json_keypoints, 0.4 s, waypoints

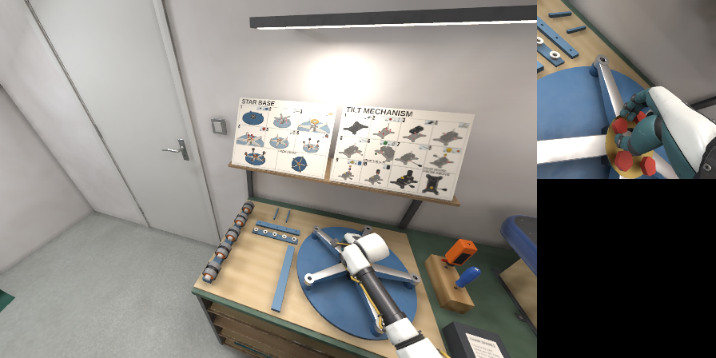R 445 -429 124, 0 0 -100, 92 -39 0, 30, tips 14 24 125, 23 69 125, 6 70 125, -10 40 66, -21 40 59. Base. Head -13 35. Camera 77 -24 817, 80 -18 -58, -22 -98 0
{"arm": {"points": [445.3, -428.9, 243.7, 422.1, -419.2, 123.7, 468.5, -438.7, 123.7], "thumb": [14.3, 24.3, 124.7], "index": [23.5, 69.4, 125.2], "middle": [5.9, 69.8, 125.4], "ring": [-10.1, 40.1, 66.0], "little": [-21.3, 39.6, 59.0]}, "base": [0.0, 0.0, 0.000], "head": [-0.222, 0.614]}

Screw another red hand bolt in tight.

{"arm": {"points": [395.9, -473.6, 267.0, 372.7, -463.8, 147.0, 418.9, -483.3, 147.0], "thumb": [14.1, 24.5, 124.5], "index": [23.4, 69.3, 125.8], "middle": [5.8, 69.9, 125.4], "little": [-21.8, 39.7, 58.6]}}
